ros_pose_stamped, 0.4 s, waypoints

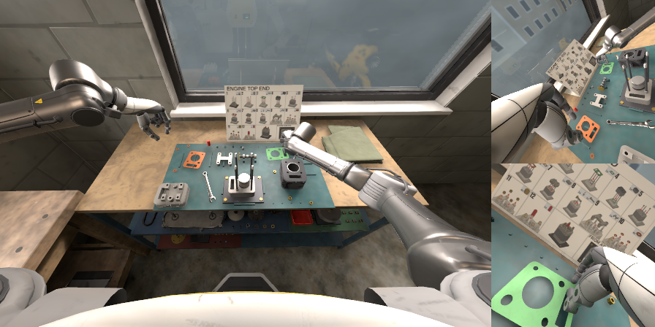R 784 -211 18, 3 5 -100, 100 8 3, 2, tips 18 38 122, 19 64 124, 7 47 69, -11 46 61. L 575 290 297, 0 0 -100, -82 58 0, 11, tips 15 -31 134, 17 -70 135, 7 -47 80, -11 -44 71. Base. Head 0 50. Camera 134 1 666, 64 0 -77, 0 -100 0
right_pose: {position: {x: 0.7836, y: -0.2113, z: 0.0176}, orientation: {x: -0.679, y: -0.734, z: -0.030, w: 0.007}}
right_gripper: {position: 0.0019}
right_thumb: {thumb_x: 0.0175, thumb_y: 0.0378, thumb_z: 0.1225}
right_index: {index_x: 0.0185, index_y: 0.0643, index_z: 0.1239}
right_middle: {middle_x: 0.0073, middle_y: 0.0474, middle_z: 0.0689}
right_ring: {ring_x: -0.0109, ring_y: 0.0457, ring_z: 0.0611}
left_pose: {position: {x: 0.5747, y: 0.2900, z: 0.2971}, orientation: {x: 0.460, y: -0.888, z: 0.001, w: 0.002}}
left_gripper: {position: 0.0112}
left_thumb: {thumb_x: 0.0153, thumb_y: -0.0312, thumb_z: 0.1344}
left_index: {index_x: 0.0167, index_y: -0.0704, index_z: 0.1351}
left_middle: {middle_x: 0.0067, middle_y: -0.0467, middle_z: 0.0798}
left_ring: {ring_x: -0.0106, ring_y: -0.0436, ring_z: 0.0712}
base: {forward: 0.0000, left: 0.0000, turn_left: 0.000}
head: {pan: -0.002, tilt: 0.873}

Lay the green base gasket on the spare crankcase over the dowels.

right_pose: {position: {x: 0.7703, y: -0.1930, z: 0.0606}, orientation: {x: -0.599, y: -0.800, z: -0.030, w: 0.010}}
right_gripper: {position: 0.0005}
right_thumb: {thumb_x: 0.0205, thumb_y: 0.0648, thumb_z: 0.1092}
right_index: {index_x: 0.0246, index_y: 0.0386, index_z: 0.1075}
right_middle: {middle_x: 0.0073, middle_y: 0.0484, middle_z: 0.0678}
right_ring: {ring_x: -0.0109, ring_y: 0.0460, ring_z: 0.0605}
left_pose: {position: {x: 0.5745, y: 0.2902, z: 0.2972}, orientation: {x: 0.461, y: -0.888, z: 0.001, w: 0.002}}
left_gripper: {position: 0.0111}
left_thumb: {thumb_x: 0.0155, thumb_y: -0.0309, thumb_z: 0.1344}
left_index: {index_x: 0.0166, index_y: -0.0700, index_z: 0.1350}
left_middle: {middle_x: 0.0066, middle_y: -0.0470, middle_z: 0.0792}
left_ring: {ring_x: -0.0106, ring_y: -0.0436, ring_z: 0.0707}
base: {forward: 0.0000, left: -0.0002, turn_left: 0.000}
